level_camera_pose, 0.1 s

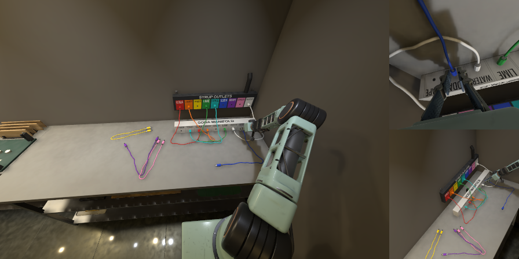R 384 708 741, -5 75 66, -100 0 -8, 22. Base. Head -4 44. Camera 756, 0 69 72, 100 0 0
R596677435495575566400500492022 B500500500 E500500

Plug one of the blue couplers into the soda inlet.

R596677435494575566400500492000 E501501
